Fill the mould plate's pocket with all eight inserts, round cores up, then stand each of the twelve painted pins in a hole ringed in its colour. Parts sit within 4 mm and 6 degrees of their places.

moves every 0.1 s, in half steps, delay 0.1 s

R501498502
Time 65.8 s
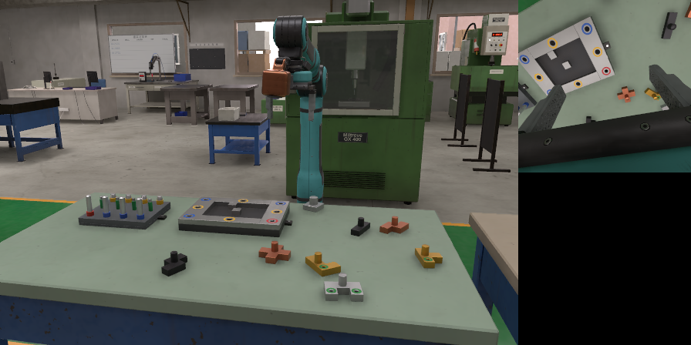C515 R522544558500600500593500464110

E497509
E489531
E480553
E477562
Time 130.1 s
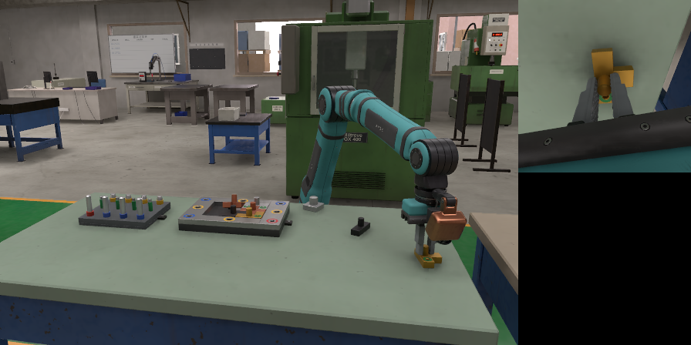C515 R599616491500600500599500510016

R500494502
R496482504
R487468509
R462452520
R436448533
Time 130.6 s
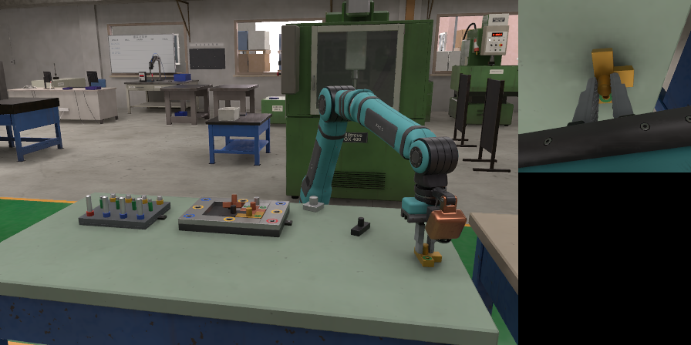C515 R598614491500600500599500510016

R411448547500502500500
R396456555
R387462559500504500500
R384470559
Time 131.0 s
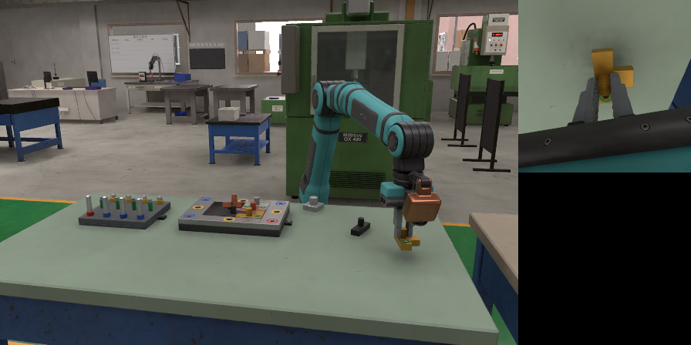C515 R585606498500600500600500510016

R384474560500504500500
R384478560500504500500
R383480561500504500500
R383482561500504500500
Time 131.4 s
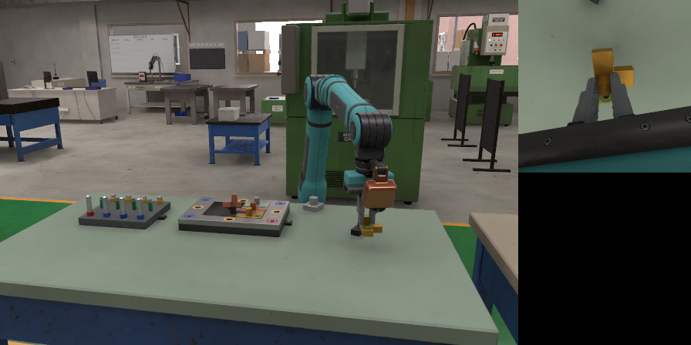C515 R564602508500600500600500507016

R382482560500504502500
R382482561500504502500
R382484560500504502500
R383486560500504500500
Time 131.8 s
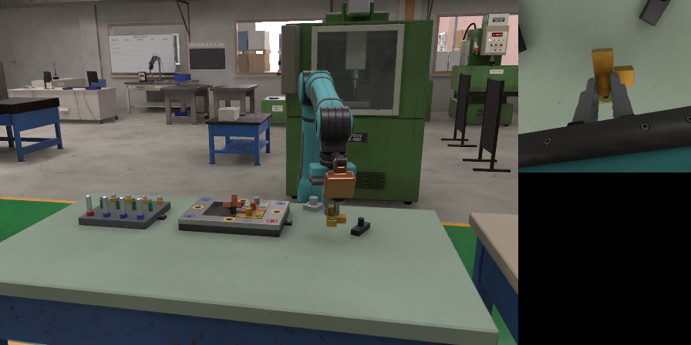C515 R544600518500600500600500505016

R383488559500504500500
R382488560500504500500
R382488560500504502500
R382488561500504502500
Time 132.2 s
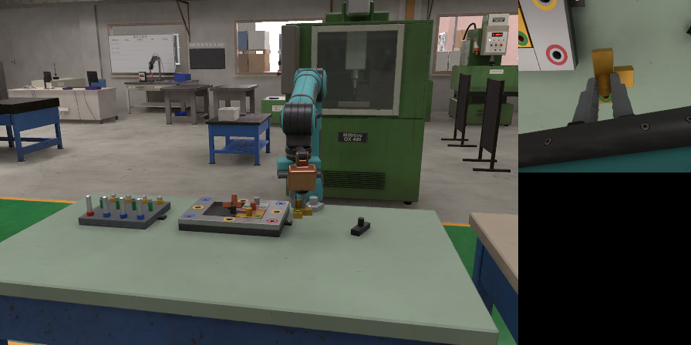C515 R523598528501600500600499502016

R383490560500504502500
R381492558500504500500
R382492559500504500500
R382494560500504500500
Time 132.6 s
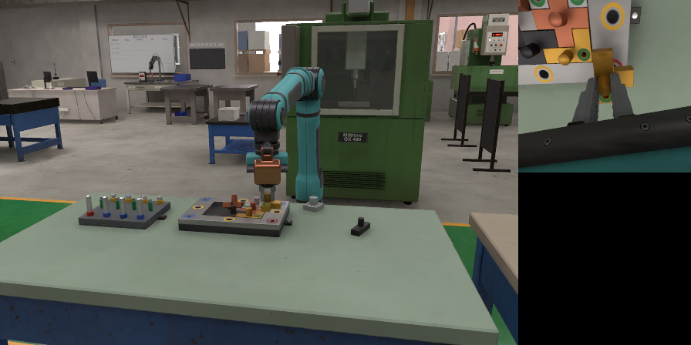C515 R503597539500600500600500500016

R384496559500504502500
R387498557500504502500
R399498552
R413500544
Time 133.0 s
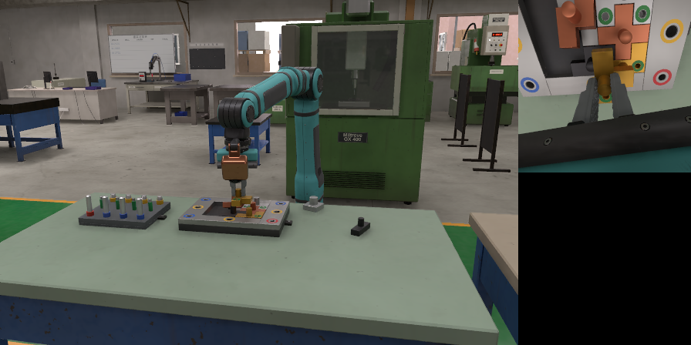C515 R482597549500600500600500498016

R435502532500502500500
R457504521
R478502513
hold
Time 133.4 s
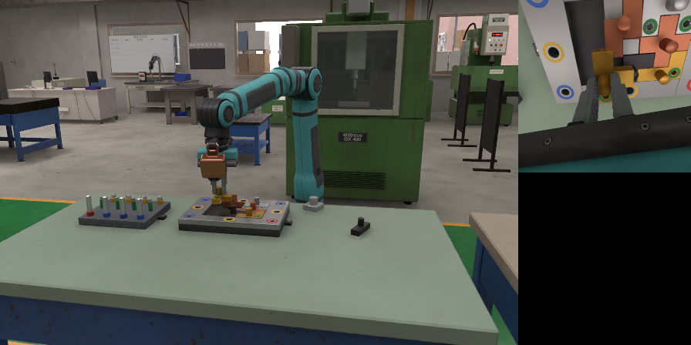C515 R469598555501600500600499496016

hold
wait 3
R502496500
R504496500
hold
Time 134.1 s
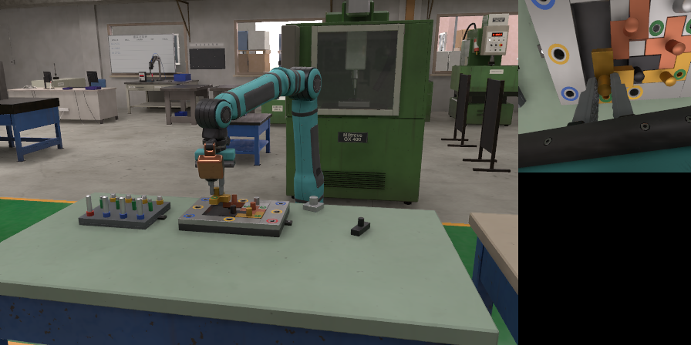C515 R468598556500600500600500496016

hold
hold
R502506502
R502516502
R502526502
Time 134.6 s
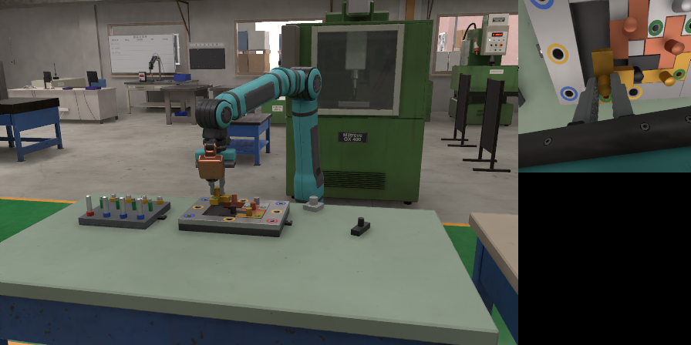C515 R469599556500600500600500496016

R500526502
R500524502
R502524502
R502526504
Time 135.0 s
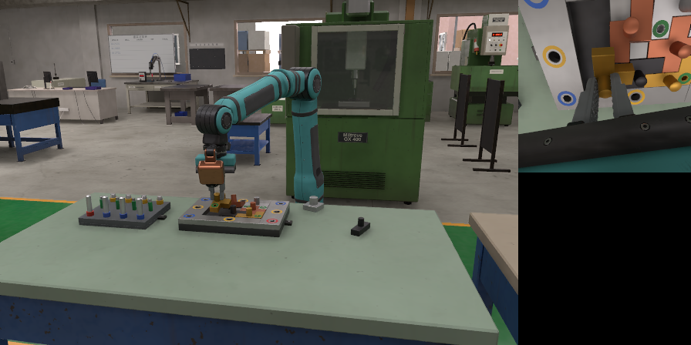C515 R468602556500600500600500496017

R502530504
R502536504
R502542504
R504546504
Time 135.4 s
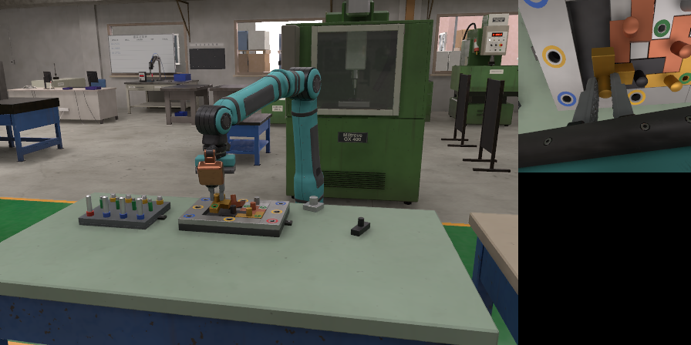C515 R468603556501600500600499496016

R504528506
R506516506
R504508504
hold
